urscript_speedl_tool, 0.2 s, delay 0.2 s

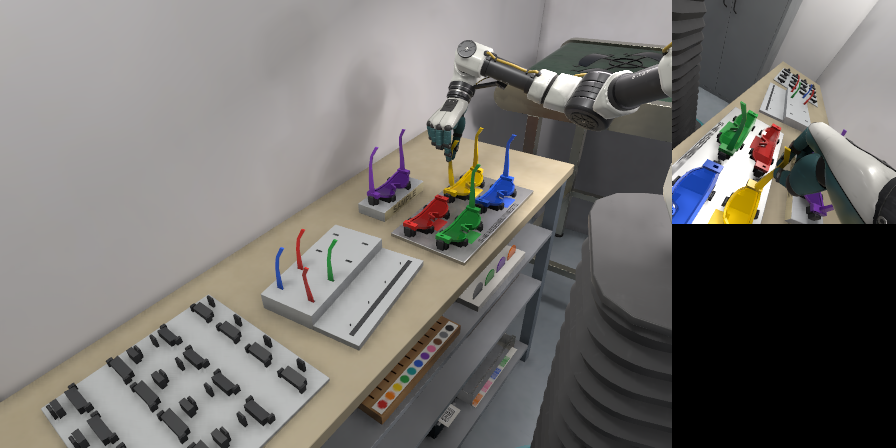R 239 557 1079, -1 98 -19, -70 -14 -70, 0, tips 16 39 124, 16 54 126, 7 44 67, -10 42 60, -21 41 54. Base. Camera 697, -5 56 82, 100 9 0

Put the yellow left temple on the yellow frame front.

speedl(in_tool([-0.001, -0.015, -0.002, -0.35, -0.05, -0.02]), a=5)
rq_move(255)
set_thumb([0.000, 0.000, 0.000])
set_index([0.000, 0.000, 0.000])
set_middle([0.000, 0.000, 0.000])
set_ring([0.000, 0.000, 0.000])
set_little([0.000, 0.000, 0.000])
set_base([0.000, 0.000, 0.00])
